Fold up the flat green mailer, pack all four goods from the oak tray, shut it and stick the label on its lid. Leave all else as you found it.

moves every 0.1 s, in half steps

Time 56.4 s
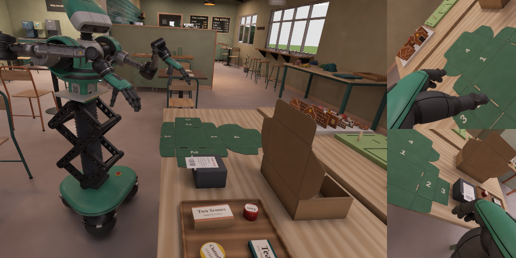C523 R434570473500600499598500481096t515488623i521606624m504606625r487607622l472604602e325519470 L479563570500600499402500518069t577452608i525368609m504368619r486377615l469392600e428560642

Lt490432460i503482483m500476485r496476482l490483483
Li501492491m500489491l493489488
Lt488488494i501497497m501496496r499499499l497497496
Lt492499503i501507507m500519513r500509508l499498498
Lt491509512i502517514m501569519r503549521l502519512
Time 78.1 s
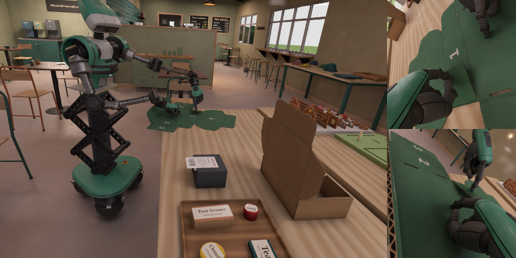C523 R473629603520597516576475560000t533578594i529610621m505540564r490538558l478537555e367596558 L514616642523597510488493599000t533422595i529389621m506460564r490463559l478463555e430559700

Ri498483505 L512462535
L515458552
L514472562498500498500e497484541
L515490566493500495500i500501500
L515500566489500494500
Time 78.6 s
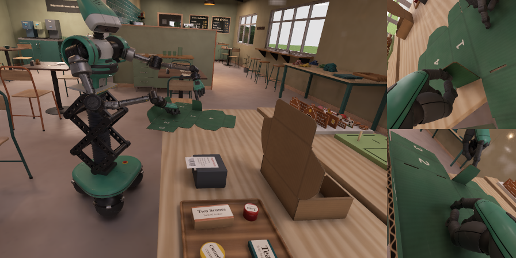C523 R473629603520597516576475560000t533578594i529610621m505540564r490538558l478537555e367596558 L517608656525596507488497599000t533422595i529390621m506460564r490463559l478463555e430556709

L511496557489500494500
L511474541495500497500
Ri499482505 L509446517507502503500
L503432483511506504500
L494452440507514495500
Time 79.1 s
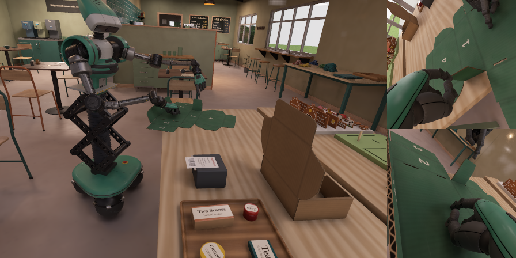C523 R473629603520597516576475560000t533578594i529610621m505540564r490538558l478537555e367596558 L518597660527596506491496599000t533422595i529390621m506460564r490463559l478463555e429552713

L487482411499524484500
L485500399494528479500e503512479
L488504413493524481500e501512482
Ri498482504 L494504448494514489500e502508488
Le502504498
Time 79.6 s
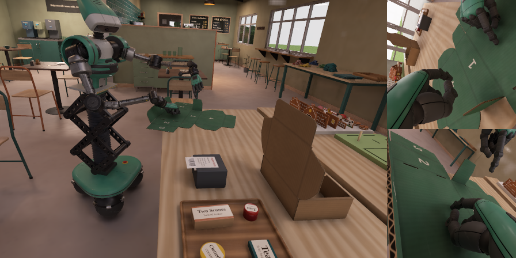C523 R473629603520597516576475560000t533578594i529610621m505540564r490538558l478537555e367596558 L515596641541591497508500600000t533422595i529390621m506460564r490463559l478463555e430554709

R494526499
hold
Lt500501501
Lt499511512i499501501m500502508
Lt496536527i497502502m499495534r500499502l501500501
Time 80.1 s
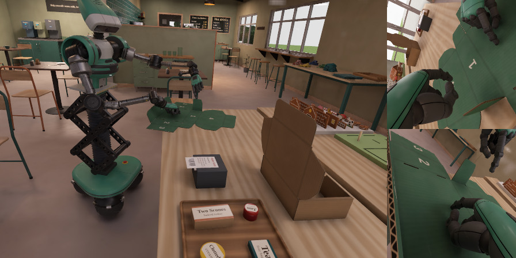C523 R473629603520597516576475560000t533578594i529610621m505540564r490538558l478537555e367596558 L515596641541591496508500600000t532427601i528390622m505461569r490463559l478463555e430554709

Ri499482505 Lt490562530i495504503m500469555r500498504l501499502
Lt487569518m501435550r500499504
Lt487552504m502440527l501499504
Lt491534497r500500502
Lm500487499l500499503
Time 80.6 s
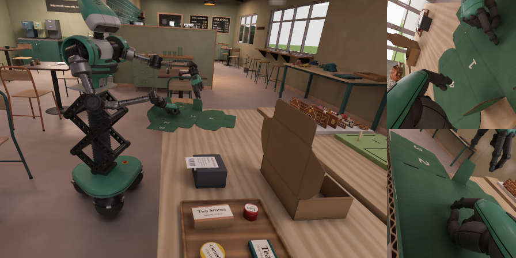C523 R473629603520597516576475560000t533578594i529610621m505540564r490538558l478537555e367596558 L515596641541591496508500600096t516507625i524394624m507397625r490461564l479462559e430554709

Lt498509498r500499501l500499501
Lr500499501
L504504499t500496501i500504501m500505500r500499502
L504512499i500505501
L502520498t500496501i500506501m500506500
L502524498t500494500i500506500m500505500
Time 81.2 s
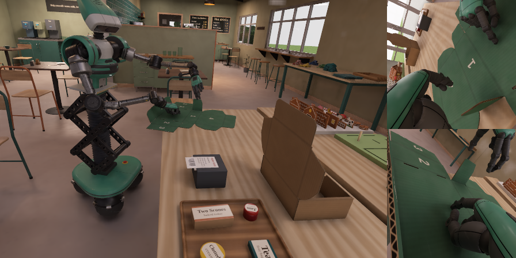C523 R473629603520597516576475560000t533578594i529610621m505540564r490538558l478537555e367596558 L515598641541591496508500600093t515507624i524399625m506400625r490460566l479461560e430555709

L502524500i500505500m500505500
L502524500t500496500i500505500m500506500
Ri499481506 L502524500t499495500i500505500m500505500
L502524500t499495500i500505500m500505500
L502524500t500495500i500505500m500505500
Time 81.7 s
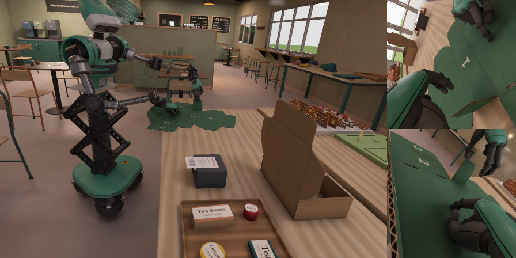C523 R473629603520597516576474560000t533578594i529610622m505540564r490538558l478537555e367596558 L515603641541591496508500600078t515500624i524407625m506407625r490460566l479461560e429557708

Ri499483505 L502524500t500495500i500505500m500505500
L502524500t500495500i500505500m500505500
L502524500t500495500i500505500m500505500
L502520498t500496500i500505500m500505500
L502512498t500496500i500505500m500505500
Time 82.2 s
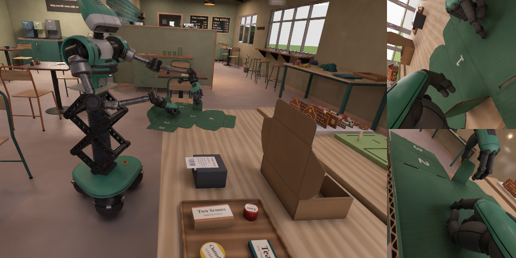C523 R473629603520597516576474560000t533578594i529610622m505540564r490538558l478537555e367596558 L515610641541591496508500600062t515492624i524416625m506415625r490460566l479461560e429560707

Lt500496500i500505500m500505500
Ri498483504 Lt500496500i500505500m500505500
Lt500496500i500505500m500505500
Lt500496500i500505500m500505500
Ri499482504 Lt500496500i500505500m500505500
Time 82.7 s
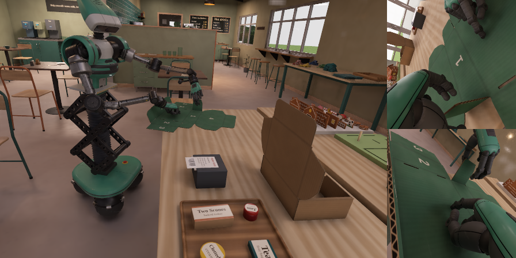C523 R473629603520597516576474560000t533578594i528610621m505540564r490538558l478537555e367596558 L515610640541591496508500600050t515487624i524423625m506422625r490460566l479461560e429560706

Lt500496500i500505500m500505500
Lt500496500i500505500m500505500
Ri499482504 Lt500496500i500505500m500505500
Lt500495500i500505500m500505500
Lt500495500i500505500m500505500
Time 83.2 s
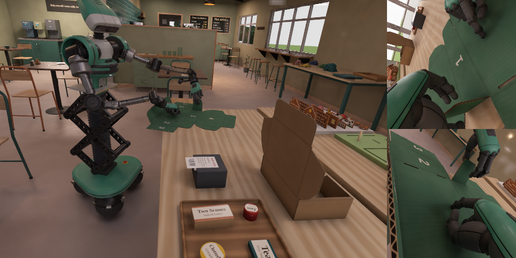C523 R473629603520597516576475560000t533578594i529610621m505540564r490538558l478537555e367596558 L515610640541591496508500600034t515481624i524431625m506431625r490460566l479461560e429560707

Ri499481505 Lt500495500i500505500m500505500
Lt500495500i500505500m500505500
Ri498480505 Lt500495500i500505500m500505500
Lt500495500i500505500m500505500
Lt500495500i500505500m500505500
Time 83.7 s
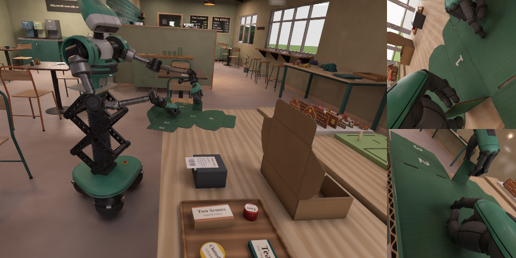C523 R473629603520597516576475560000t533578594i529610621m505540564r490538558l478537555e367596558 L515610640541591496508500600019t515473625i524439626m506439625r490460566l479461560e429560706

Lt500495500i500506500m500505500
Lt500495500i500506500m500505500
Ri499480505 Lt500495500i500506500m500505500
Lt500495500i500506500m500505500
Lt500495500m500505500
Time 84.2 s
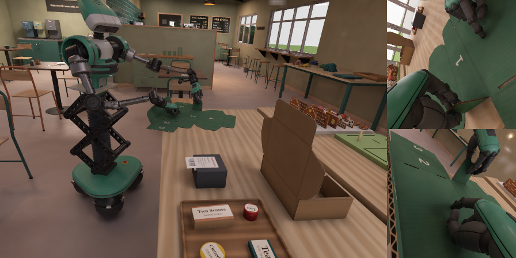C523 R473629603520597516576475560000t533578594i529610621m505540564r490538558l478537555e367596558 L515610640541591496508500600004t515466625i524447626m506446625r490460566l479461560e429560706

Lt500494500
Lt500496499i499504499m500501499
Ri498480506 Lt501487495i498508497m500505496r500499498l500500498
Lt502478491i497512495m499510494r500500497
Lt503475489i496513494m499512494l501500497
L502502500m499511494r500500497
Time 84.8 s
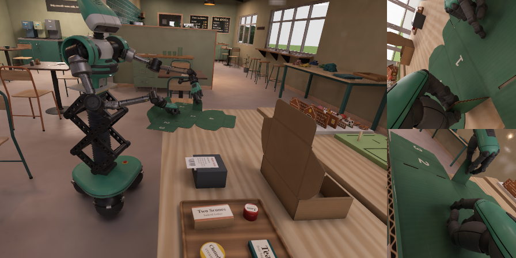C523 R473629603520597516576474560000t533578594i529610622m505540564r490538558l478537555e367596558 L515610640541591496508500600000t515463624i525451625m506449624r490460564l479461558e429560706

Ri499481505 Lt503475489i495513494r500500497l501499497
Ri499482505 Lr500500497
Lr500500497l500500498
Lr500500497l500500498
Ri498481504
L490498504501502496500r499499498l500499498
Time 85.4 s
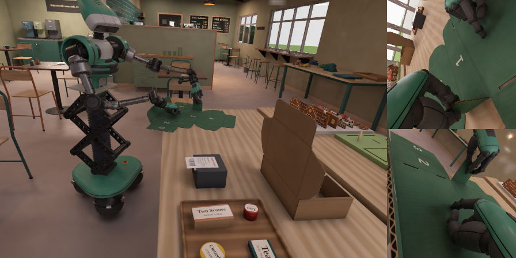C523 R473629603520597516576474560000t533578594i529610622m505540564r490538558l478537555e367596558 L515610640541591496508500600000t515463624i526451625m507449624r491460559l479460553e429560706

L477492506501502492500
L465488508500500488500
Ri498483504 L461488508498500488500t503475489r500499499l500499499
L461490507498500486500
L460494505498496486500
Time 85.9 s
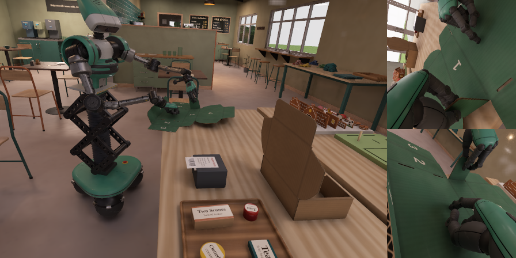C523 R473629603520597517575474560000t533578594i533607622m505540564r490538558l478537555e366596558 L508608642550586496508500600000t516463624i526451625m507450624r490459557l478459552e423562720

L457498499500492488500m498510495r500499499
Ri492486504 L457502495500490490500
L456508489500486490500
Ri491487504 L457516487500480490500t506475489r500499499e482508523
Ri491487504 L457522483500478490500
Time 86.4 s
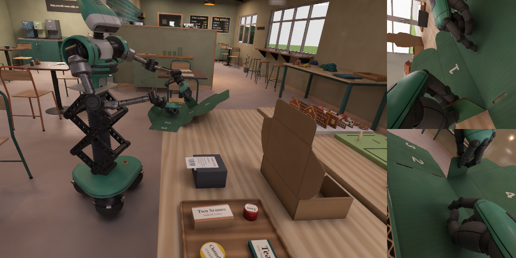C523 R472629604520597517575474561000t533578594i533607622m505540564r490538558l478537555e366596558 L498607642561579502496500600000t512462624i525452625m505449624r490458556l478458551e418564729

Ri491487504 L461528482501476492500
Ri492487504 L465536482503476491500t510475489
Ri492488504 L467542483502478489500
Ri492488504 L469546485502480489500t512475489i494513494
Ri491488504 L473548486505480491500
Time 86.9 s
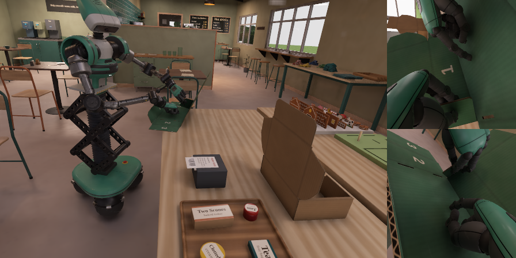C523 R472629604520597517575474561000t533578594i531609622m505540564r490538558l478537555e366596557 L490612638569571516477501597000t510462623i525450625m505449625r490457556l478458551e412573727

L484540490503486495500t513476490i494516493
Ri491488503
hold
hold
R503494483i492489503 L504516497501496504500
